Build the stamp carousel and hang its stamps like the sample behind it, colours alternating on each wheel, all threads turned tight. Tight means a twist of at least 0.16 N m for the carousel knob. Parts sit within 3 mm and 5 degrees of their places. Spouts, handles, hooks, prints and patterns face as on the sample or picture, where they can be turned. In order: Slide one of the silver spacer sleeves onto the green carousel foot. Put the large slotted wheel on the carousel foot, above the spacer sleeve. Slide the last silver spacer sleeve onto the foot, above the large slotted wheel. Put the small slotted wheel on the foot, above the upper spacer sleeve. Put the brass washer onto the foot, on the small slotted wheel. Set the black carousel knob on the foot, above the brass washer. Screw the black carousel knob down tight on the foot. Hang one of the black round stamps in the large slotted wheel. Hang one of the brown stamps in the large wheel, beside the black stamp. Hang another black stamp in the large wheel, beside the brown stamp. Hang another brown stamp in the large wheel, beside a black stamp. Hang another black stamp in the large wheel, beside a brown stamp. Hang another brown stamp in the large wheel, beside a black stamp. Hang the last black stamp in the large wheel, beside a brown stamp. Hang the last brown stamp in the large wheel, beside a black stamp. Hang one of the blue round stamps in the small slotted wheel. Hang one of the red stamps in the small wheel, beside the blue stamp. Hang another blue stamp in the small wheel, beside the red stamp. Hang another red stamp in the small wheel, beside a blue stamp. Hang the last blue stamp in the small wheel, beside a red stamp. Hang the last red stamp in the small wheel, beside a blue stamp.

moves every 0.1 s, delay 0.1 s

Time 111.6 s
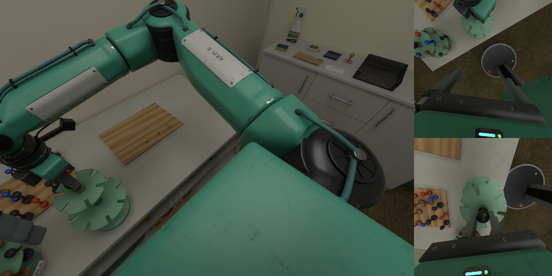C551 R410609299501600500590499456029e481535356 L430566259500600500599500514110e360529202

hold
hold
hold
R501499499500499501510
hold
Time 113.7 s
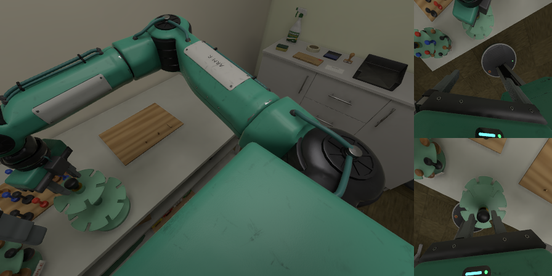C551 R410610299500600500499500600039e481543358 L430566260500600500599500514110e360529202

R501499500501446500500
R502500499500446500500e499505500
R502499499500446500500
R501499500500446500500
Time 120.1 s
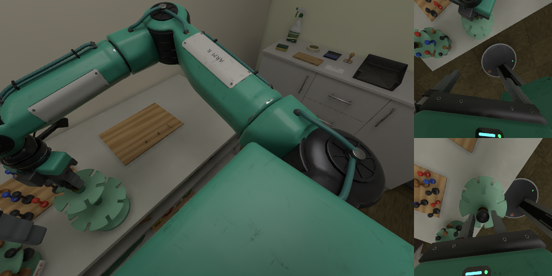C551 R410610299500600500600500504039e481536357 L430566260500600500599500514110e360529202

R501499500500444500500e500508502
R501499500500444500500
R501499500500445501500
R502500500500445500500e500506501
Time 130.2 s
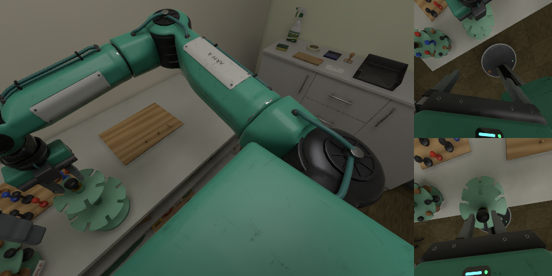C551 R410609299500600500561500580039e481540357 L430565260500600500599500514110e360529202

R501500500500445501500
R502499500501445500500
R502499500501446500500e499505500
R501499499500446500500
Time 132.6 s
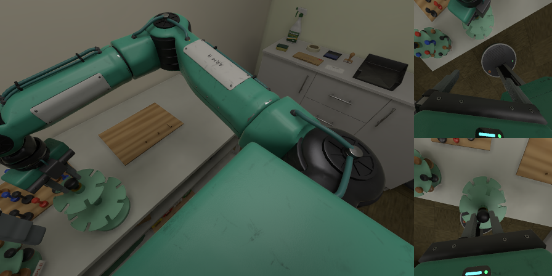C551 R410610299500600501541499591030e481541357 L430566259500600500599500514110e360529202

R502500500499555500496
R501500500500555500500
R501500500500556500500e499493498
R501501501500552500500
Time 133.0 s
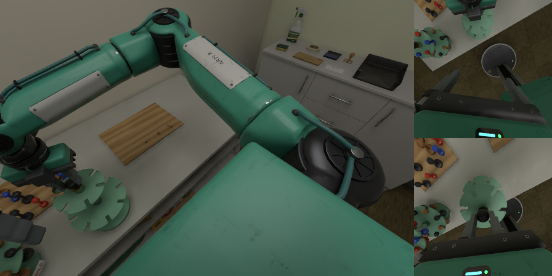C551 R410609299500600500593500536030e481539357 L430565260500600500599500514110e360529202

R501501501500534501500
hold
R502501501500504500500
R502501500500502500490
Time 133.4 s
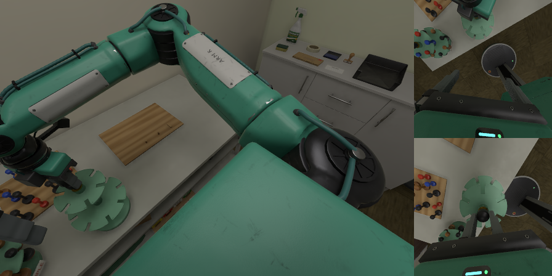C551 R410610299500600500599500489029e481537357 L430566260500600500599500514110e360529202

R502501500500501500490
R502501500500503500500
R502501500500513500500
R502502500500525500500
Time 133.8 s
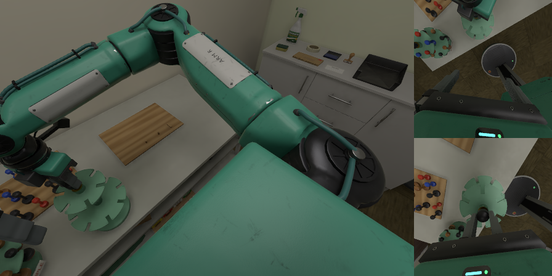C551 R410610299500600500599500489028e481537357 L430566260500600500599500514110e360529202

R502503501500533500500e499496498
R502504502500533500500
R502504501500522500500
R502504501
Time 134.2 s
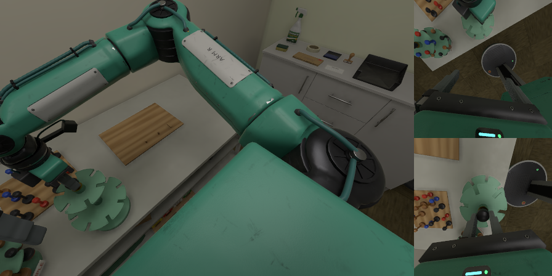C551 R410610299500600500589500455029e481535357 L430566260500600500599500514110e360529202

hold
R502504501500505499500
hold
hold
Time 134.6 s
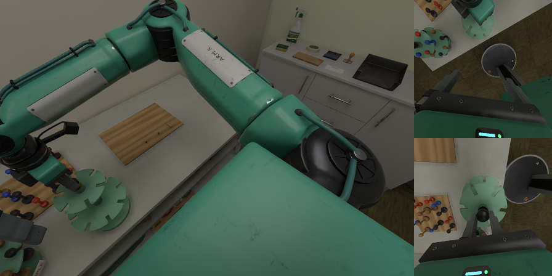C551 R410610299499600500587501450028e481535356 L430566260500600500599500514110e360529202

R503504501500504499511 L496503506501497500460
R503502501 L490508512502494501460
R503494501 L482514520504489501460
R502481500 L477518526506486502460
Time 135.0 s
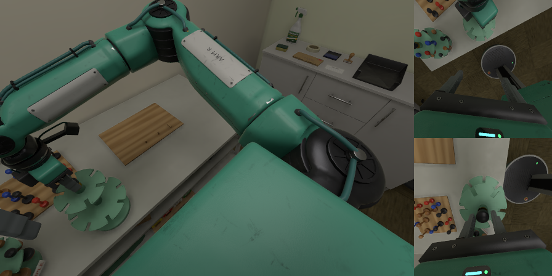C551 R410610299500600500586500449039e481535356 L428568262500600501598500518082e359530202

R504473501500500501500 L473522529507484502476e496515494
R508473504500496501500 L470523531507483503500
R518484510500491500500 L469523532507482503500
R526498515500487500500 L469524533507482504500
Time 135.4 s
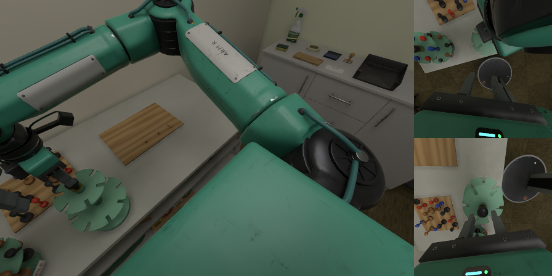C551 R411601300500600500586500449039e484530357 L416576274496599510592500539040e358536200

R533506519500483500500e528504520 L469524533507482505500
R537506519500481500500e532503520 L468524532507482505500
R541499513499476503500e539502522 L463527533506481504500
R542491508499471510500e549500525 L458533532504480502500
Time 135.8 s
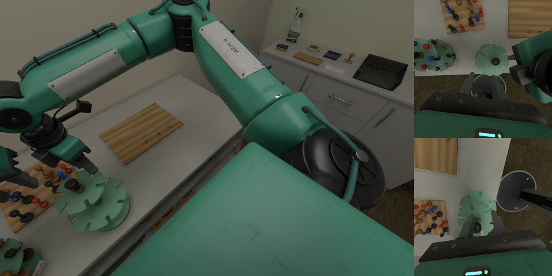C551 R423604309509600500592492463039e492532363 L405584286485597519580501560042e357541202

R499500498500501501500e499502500 L500499498500499500500
L493500497500497499497
R484507496498501510500
R484507498498502510500
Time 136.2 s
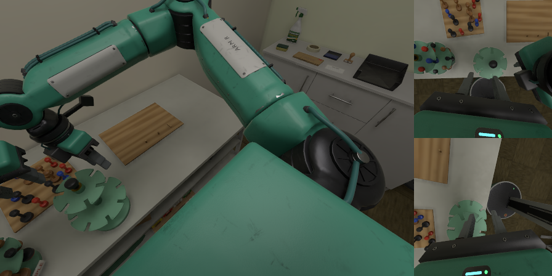C551 R430602310521598502592481466039e492530363 L408584287482596522582502558046e358540205

hold
L502499500499499498530
hold
L504498499500500500500
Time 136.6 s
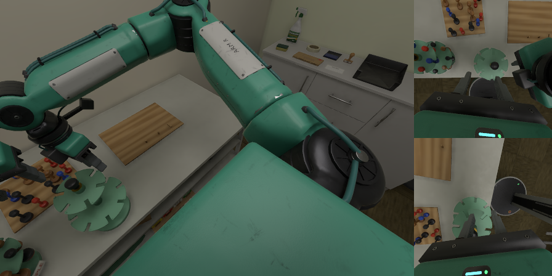C551 R426604310515599500592486463039e492532363 L406585287484597520580500560066e358541203

hold
R498499501
R498498505
R496497511500499501500
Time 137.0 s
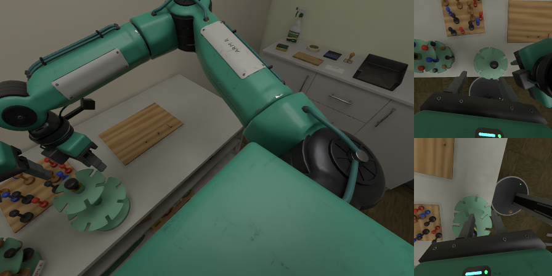C551 R425604310513599500593488464039e492532363 L406585287484597521580500560075e358541204

R493497518500498501500
R490497525500496502500
R488496532499493503500
R488495537499490504500
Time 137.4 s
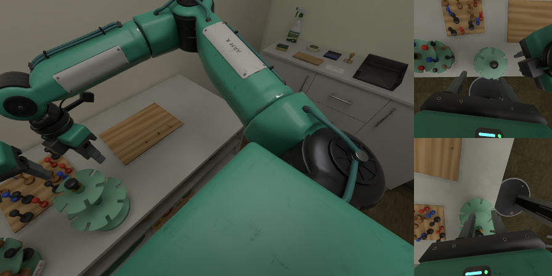C551 R422603317512599501594489467039e494533365 L406585287484597520580500560075e357541204

R492494542500488505500e516503509 L501499500
R499494542500487506500e520501510
R508493541500486506500
R517494537500486506500
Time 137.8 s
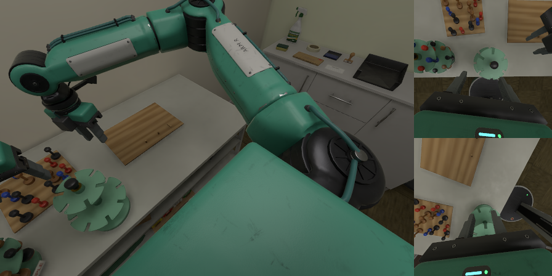C551 R418601334505600501598495483039e501534368 L406585287484597520580500560075e358541203

R527494532500487506500
R535494527500487505500
R542494522500487505500e552503513
R544494517500489504500e552503510
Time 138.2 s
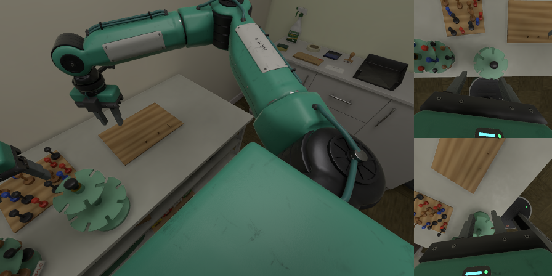C551 R428599348497600500600503503039e518536375 L406584287484597520580500560075e357541203

R543495512500491503500e549504507
R538497508500492503500e543506504
R530497505500494502500e534506502
R520498502500496501500e520502500
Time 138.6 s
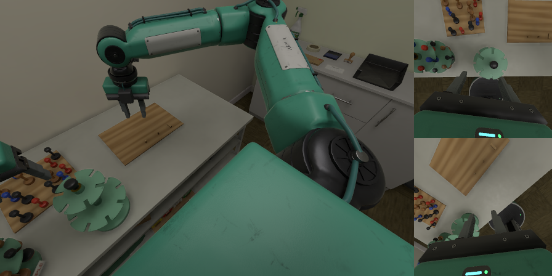C551 R445598354491600499598509518039e540538378 L406585287484597520580500560075e357541203

R509498500e508501500
Re500500500
R500499499
hold
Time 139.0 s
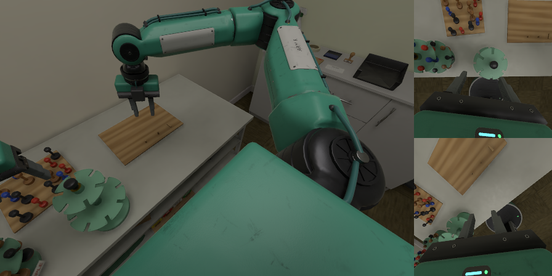C551 R450597355490599499597510521039e546538378 L406584287484597520580500560075e357541203

hold
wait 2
R500499498
hold
hold
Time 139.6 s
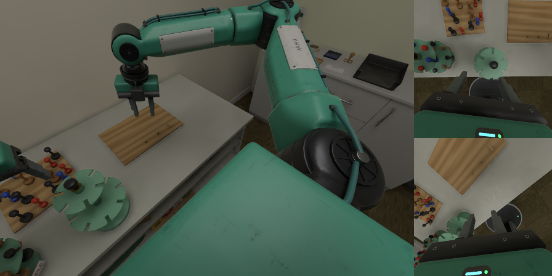C551 R450597355490599499597510521039e546538378 L406584287484597520580500560075e357541203

hold
L496505503501497500465
L489511508502494501500
L481518515503489502500
L475524520504486504500
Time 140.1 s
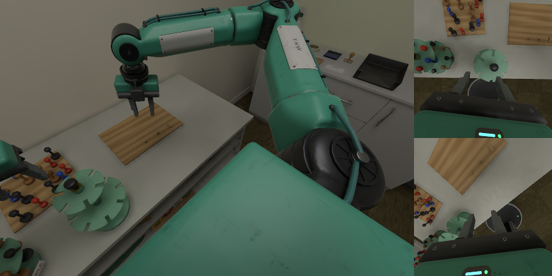C551 R450597355490599499597510521039e545538379 L404587289483596521578500563049e357542204

L471528523505484505500
L469529523505483505500
L468529523504482505500
L468530523504482506500
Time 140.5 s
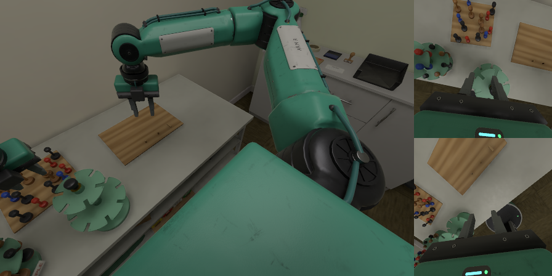C551 R450597355490599499597510521039e546538378 L392598298473594522562500579040e357548208

L469530524504482506500
L468529524503482506500
L468529523503482507500
L469530522503482507500
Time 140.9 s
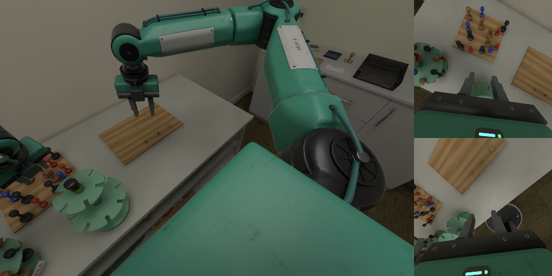C551 R450597354490599499597510521039e546538378 L378611309460590517539500592040e359555216

L471531519502482507500
L472532516501482507500
L476533511501483507500
L481533505501485506500
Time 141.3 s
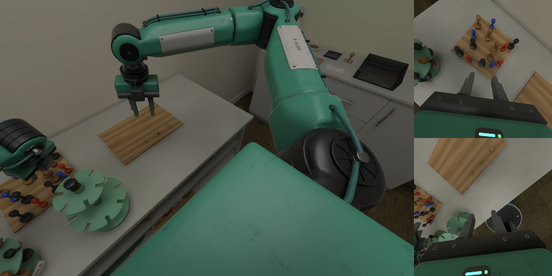C551 R450597354490599499597510521039e546538378 L367622316450586508517501599040e362561227

L484530500501490504500
L486526497501494503500
L489518497
L493511498
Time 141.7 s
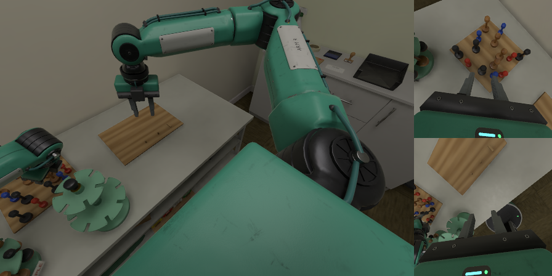C551 R450597354490599499597510521039e546538378 L358637318443582499498500600040e365568231

L497504499
hold
hold
L496506499
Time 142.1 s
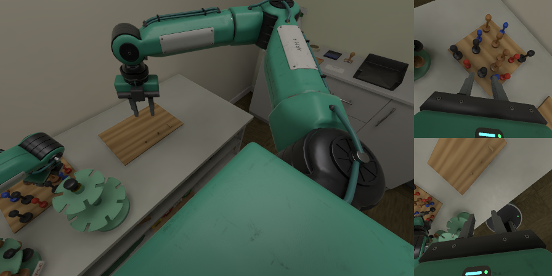C551 R450597354490599499597510521039e546538378 L356640318442582499497500600040e365570231

L491513500
L488519500
L487520501
L487519500500500500500
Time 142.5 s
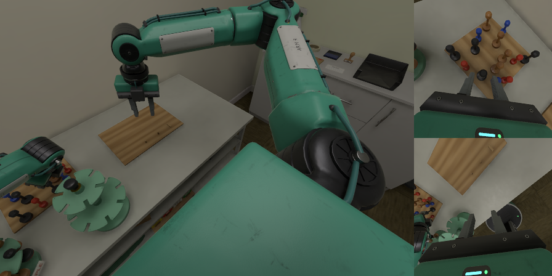C551 R450597354490599499597510521039e546538378 L353647319443582498497500600040e366572232

L488516499
L491512499
L494508499
L497504499
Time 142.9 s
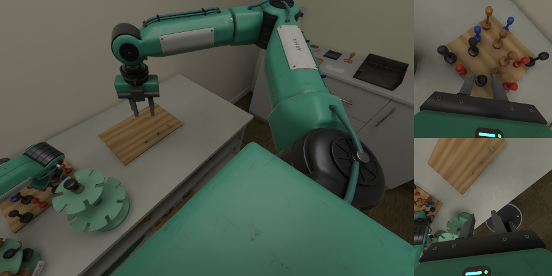C551 R450597354490599499597510521039e546538378 L348653319443582498497500600040e367576232

hold
hold
L501499498500500500479
hold
hold
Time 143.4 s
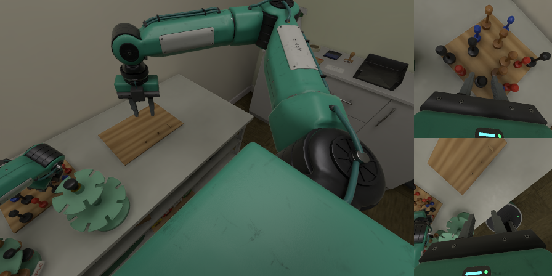C551 R450597354490599499597510521039e546538378 L348654319443582498497500600040e367577232

L500499499
hold
L500499499500500500495
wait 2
L501489499
L501477499501501500500
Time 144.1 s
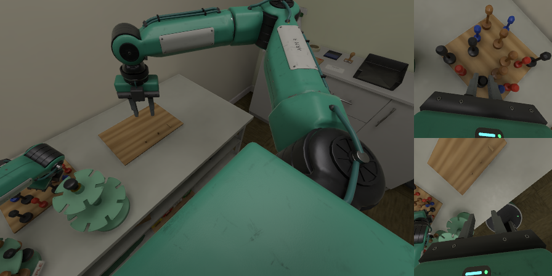C551 R450597354490599499597510521039e546538378 L347654319443582498497500600022e367577232

L503462500501506500500
L505453500500511500500
L508446501500516500500
L511445500500518500500
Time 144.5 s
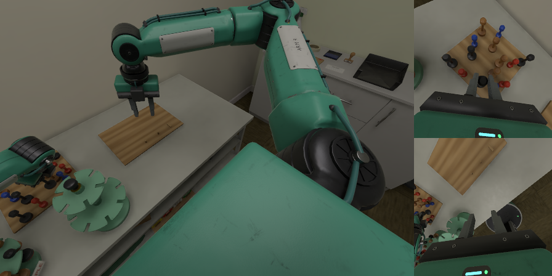C551 R450597354490599499597510521039e546538378 L349640319443582503506500600022e364569228

L516447498500519500500
L520451494500519500500
L523458485500519500500
L525465475500520500500
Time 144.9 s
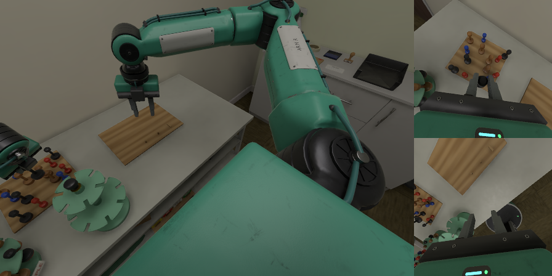C551 R450597354490599499597510521039e546538378 L355619319446582519532500595022e360557219

L526473466500520500500
L526479460499519500500
L527483457499519499500
L527487456500519499500
